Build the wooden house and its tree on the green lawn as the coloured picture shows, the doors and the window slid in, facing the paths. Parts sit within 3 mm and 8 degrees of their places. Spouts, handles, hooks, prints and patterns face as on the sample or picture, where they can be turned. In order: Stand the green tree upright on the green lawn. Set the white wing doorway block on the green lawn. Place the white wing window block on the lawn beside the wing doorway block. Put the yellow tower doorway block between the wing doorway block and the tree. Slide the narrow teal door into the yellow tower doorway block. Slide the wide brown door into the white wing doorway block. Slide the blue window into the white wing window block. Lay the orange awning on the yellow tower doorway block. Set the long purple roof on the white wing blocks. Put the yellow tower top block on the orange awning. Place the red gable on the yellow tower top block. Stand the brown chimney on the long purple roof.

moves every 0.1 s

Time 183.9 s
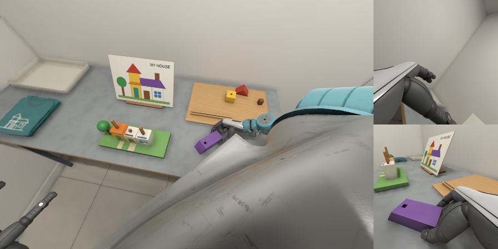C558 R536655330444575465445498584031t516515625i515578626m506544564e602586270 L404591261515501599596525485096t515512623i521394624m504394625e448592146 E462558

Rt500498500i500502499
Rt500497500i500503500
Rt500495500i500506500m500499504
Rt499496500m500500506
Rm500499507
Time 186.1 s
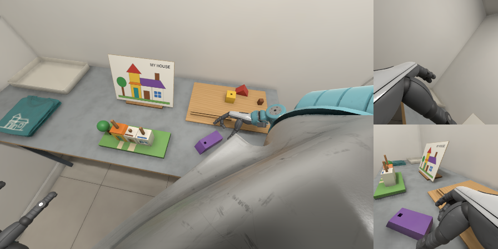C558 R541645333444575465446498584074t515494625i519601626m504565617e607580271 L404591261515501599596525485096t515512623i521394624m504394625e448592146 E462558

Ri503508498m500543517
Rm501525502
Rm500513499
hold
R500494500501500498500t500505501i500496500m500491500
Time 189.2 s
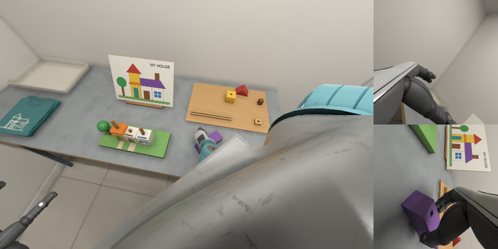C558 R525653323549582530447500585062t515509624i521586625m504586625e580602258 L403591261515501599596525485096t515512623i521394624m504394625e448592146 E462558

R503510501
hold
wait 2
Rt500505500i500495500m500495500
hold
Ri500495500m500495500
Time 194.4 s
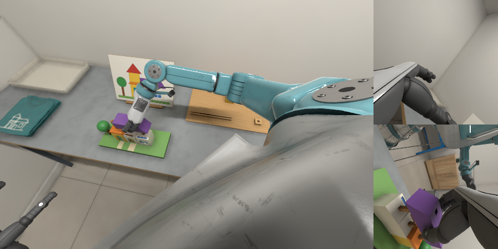C558 R446616325443582511481500402044t515517624i521576625m504576625e544579332 L404591261515501599596525485096t515512623i521394624m504394625e448592146 E462558

R501505500
R501506500
R500506500
R500506500
R500505500
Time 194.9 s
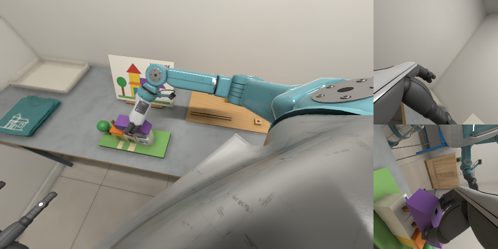C558 R446619326443582511480500402044t515517624i521576625m504576625e544580332 L404591261515501599596525485096t515512623i521394624m504394625e448592146 E462558

R500505500
R500505500
R500506500
R500506500
R500505500
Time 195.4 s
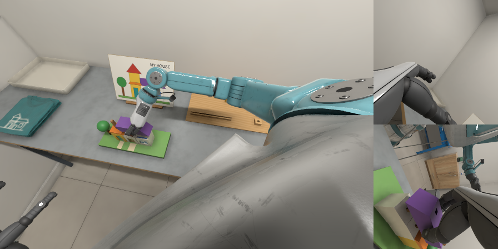C558 R446622326443582511480500402044t515517624i521576625m504576625e544581331 L404591261515501599596525485096t515512623i521394624m504394625e448592146 E462558

R501505500
R501506500
R500506500
R500506500t503524495
R500505500
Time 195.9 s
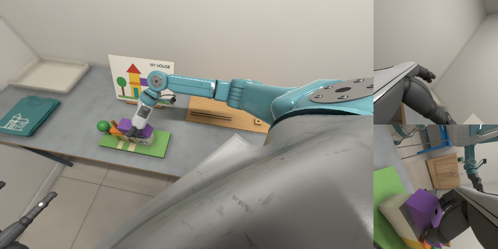C558 R446626325443582511480500402044t516517624i521576625m504576625e544583330 L404591261515501599596525485096t515512623i521394624m504394625e448592146 E462558

R500505500
R500505500
R501505500
R501506500
R501506500
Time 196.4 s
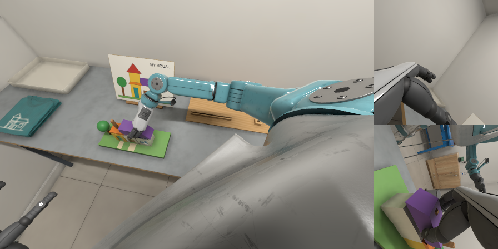C558 R446629325443582511480500402044t516517624i521576625m504576625e544584329 L404591261515501599596525485096t515512623i521394624m504394625e448592146 E462558

R500506500
R500506500
R501506500
R501505500t501524495i499484497
hold
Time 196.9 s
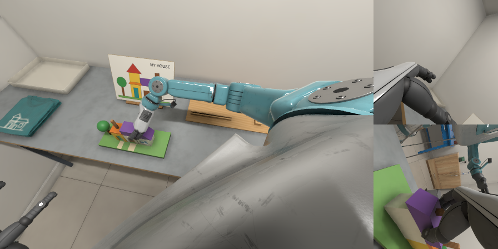C558 R446631325443582511480500402044t516517624i521576625m504576625e543585328 L404591261515501599596525485096t515512623i521394624m504394625e448592146 E462558

R500501500
hold
R500500500
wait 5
Rt502522495i499486497m501492498
Rt501510499i500494499m500496499
Rt500499500i501500500m499500500
R500500501t500499500i500501500m500501500
Rt500499500i500502500m500502500
hold
hold
hold
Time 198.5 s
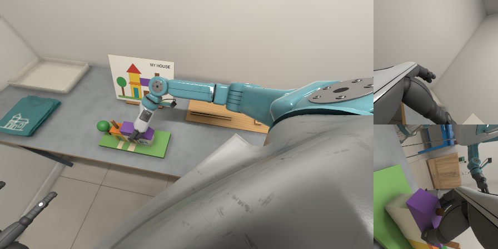C558 R446631326444582511480500402049t515514625i521579625m504579625e543585328 L404591261515501599596525485096t515512623i521394624m504394625e448592146 E462558

R501486501t500498500i500501500m500501500
R505473504t500493500i500507500m500507500
R517467513
R528469522500501500500t500496500i500505500
R535474528499505500500i500502500
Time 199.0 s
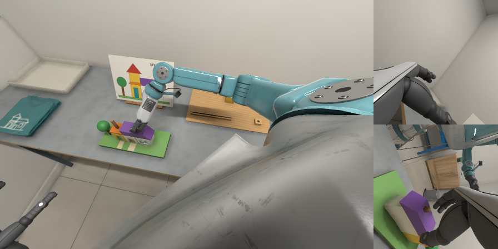C558 R451621329444582512479500402061t515509625i521585626m504585625e550580332 L404591261515500599596525485096t515512623i521394624m504394625e448592146 E462558

R538482530499509500500
R540493530499515499500i500499500
R541503529499521498500
R541512529499524498500
R540518528499524498500e541486490
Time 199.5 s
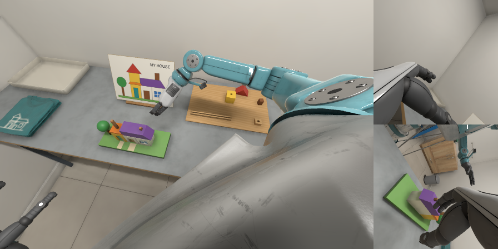C558 R474617347451583527450499413062t515508625i521585626m504586625e572573331 L404591261515501599596525485096t515512623i521394624m504394625e448591146 E462558

R539523527499524498500
R537525527499524499500
R537526526499524499500
R537526526499525499500
R538525526499525499500
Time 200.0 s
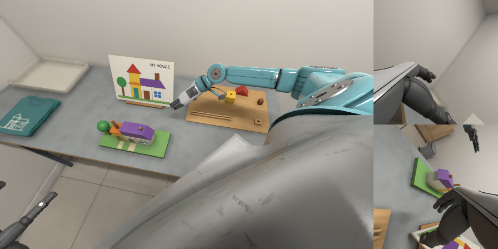C558 R495630362470585543417499444062t515508625i521585626m504586625e588568325 L403591261515501599596525485096t515512623i521394624m504394625e448592146 E462558

R539524525499524499500
R541521525499524499500
R543518524498524499500
R545514523498524499500
R546510522498524499500
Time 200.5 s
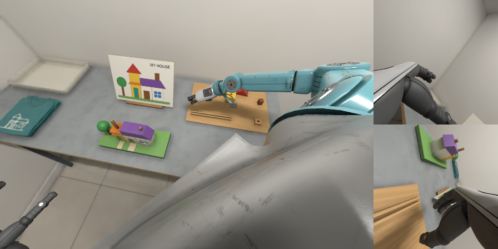C558 R516640374490587549402499481062t515508625i521585626m504586625e596562321 L404591261515501599596525485096t515512623i521394624m504394625e448592146 E462558

R548506520498525500500
R549503519498524500500
R550499517499519500500
R548497515499514500500
R533498510
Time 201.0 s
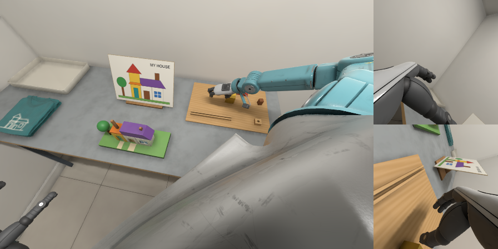C558 R545641384510588546402500522062t515508625i521585626m504586625e602553318 L403591261515501599596525485096t515512623i521394624m504394625e448592146 E462558

R516500506
R509500505500501499500
R506500504e498493504
R506501502500500500500e496490507
R510499503e496488507 Le501500500
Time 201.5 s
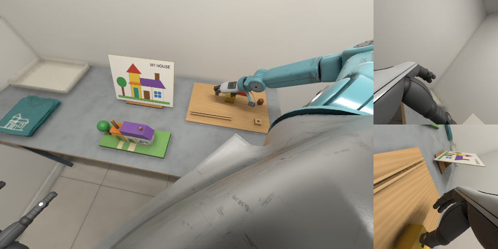C558 R551641387511588546403500524062t515508625i521585626m504586625e601547321 L404591261515501599596525485096t515512623i521394624m504394625e448592146 E462558

R512499503e497489504
R511500502e499493502
R510501502e500497502
R513501503e500498501
R517502505
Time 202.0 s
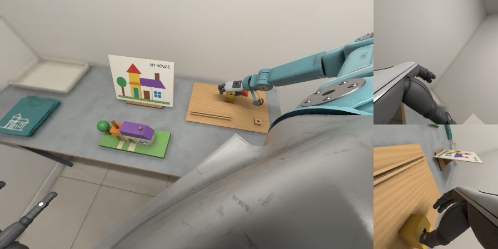C558 R557641388511588546403500524062t515508625i521585626m504586625e601544322 L404591261515501599596525485096t515512623i521394624m504394625e448592146 E462558

R514502504
hold
R501500500
hold
hold
